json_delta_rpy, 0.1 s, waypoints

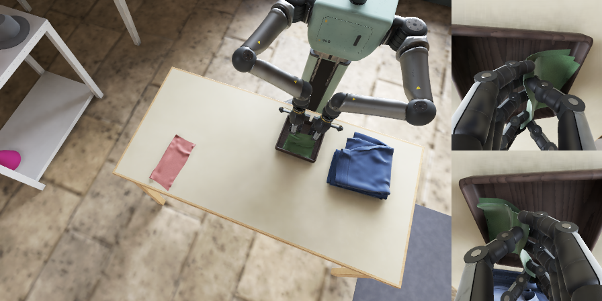R 418 -47 70, 20 10 -97, -98 1 -20, 2, tips 0 -14 144, 23 -2 144, 0 6 147, -23 -2 146. L 416 53 69, 21 -10 -97, 98 1 21, 0, tips 0 9 144, 23 1 144, 0 -9 148, -23 2 146. Base. Camera 1149 -75 1443, -34 -17 -93, -38 92 -3

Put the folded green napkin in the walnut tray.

{"right": {"position": {"x": -12.0, "y": 0.0, "z": -8.9}, "rotation": {"roll": 0.0, "pitch": 1.0, "yaw": 0.0}, "grip": 0.00, "thumb": {"thumb_x": 0.0, "thumb_y": 9.3, "thumb_z": -4.0}, "index": {"index_x": 0.0, "index_y": -0.5, "index_z": 0.0}, "middle": {"middle_x": 0.0, "middle_y": -8.0, "middle_z": -3.2}, "ring": {"ring_x": 0.0, "ring_y": -4.0, "ring_z": -1.9}}, "left": {"position": {"x": -12.4, "y": -0.9, "z": -7.5}, "rotation": {"roll": -0.3, "pitch": 1.0, "yaw": 0.1}, "thumb": {"thumb_x": 0.0, "thumb_y": -9.8, "thumb_z": -4.8}, "index": {"index_x": 0.0, "index_y": 0.3, "index_z": -0.2}, "middle": {"middle_x": 0.0, "middle_y": 9.1, "middle_z": -4.7}, "ring": {"ring_x": 0.0, "ring_y": 4.5, "ring_z": -2.7}}, "base": {"forward": 0.1, "left": 0.4, "turn_left": 0.0}}
